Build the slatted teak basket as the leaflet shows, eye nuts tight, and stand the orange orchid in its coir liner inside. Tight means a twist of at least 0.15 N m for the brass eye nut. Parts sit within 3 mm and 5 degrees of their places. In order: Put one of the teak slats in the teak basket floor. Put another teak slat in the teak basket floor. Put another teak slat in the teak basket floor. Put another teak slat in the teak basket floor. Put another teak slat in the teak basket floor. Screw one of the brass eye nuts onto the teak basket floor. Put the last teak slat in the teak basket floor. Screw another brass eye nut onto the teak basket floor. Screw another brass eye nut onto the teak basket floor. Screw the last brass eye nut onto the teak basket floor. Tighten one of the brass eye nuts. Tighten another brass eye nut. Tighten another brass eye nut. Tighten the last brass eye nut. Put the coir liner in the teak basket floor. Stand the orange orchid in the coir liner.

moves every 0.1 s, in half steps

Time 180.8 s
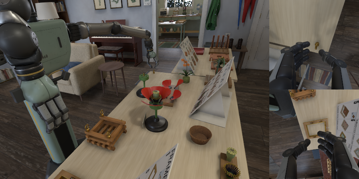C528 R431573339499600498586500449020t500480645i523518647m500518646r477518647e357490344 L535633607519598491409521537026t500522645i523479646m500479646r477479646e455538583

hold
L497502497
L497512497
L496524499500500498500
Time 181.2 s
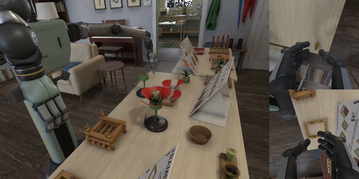C528 R431573339500600498586500449020t500480645i523518647m500518646r477518647e357490344 L535635607519598491410521537026t500522645i523479646m500479646r477479646e455539582

L494534499
L494536499
L497530497t500498500i500501500m500501500r500501500
L497520497t500494500i500505500m500505500r500504500
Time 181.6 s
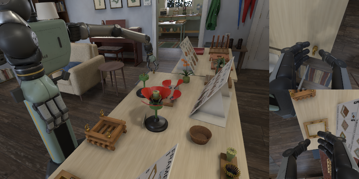C528 R431572339499600498586500449020t500480645i523518647m500518646r477518647e357490344 L535642607520598491410522537025t500522645i523480646m500479646r477479646e456543581

L496510499
L498502500t500494500i500505500m500505500r500504500
L498498500t500494500i500505500m500505500r500504500
Lt500495500i500505500m500505500r500504500
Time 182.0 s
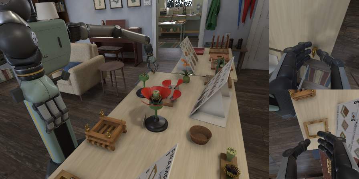C528 R431573339499600498586500449020t500480645i523518647m500518646r477518647e357490344 L535644607520598491410522537012t500515645i523486647m500485647r477484646e456544580

Lt500495500i500505500m500505500r500504500
Lt500494500i500505500m500505500r500504500
Lt500495500i500505500m500505500r500504500
Lt500494500i500505500m500505500r500505500
